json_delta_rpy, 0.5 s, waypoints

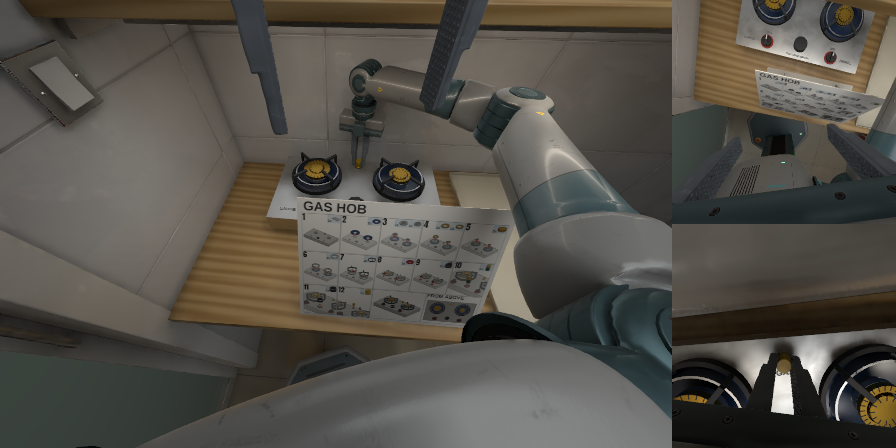R 719 -271 90, 0 0 -100, -57 -82 0, 20. L 310 -95 495, -1 -1 -100, 0 -100 1, 128. Base. Camera 128 -23 585, 57 -16 -80, -27 -96 0

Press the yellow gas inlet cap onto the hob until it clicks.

{"right": {"position": {"x": -0.6, "y": 0.7, "z": 6.4}, "rotation": {"roll": 0.1, "pitch": 0.2, "yaw": -0.5}, "grip": 0.26}, "left": {"position": {"x": -0.7, "y": -0.1, "z": 0.0}, "rotation": {"roll": 0.3, "pitch": -0.3, "yaw": 0.0}}, "base": {"forward": 0.0, "left": 0.3, "turn_left": 0.0}}
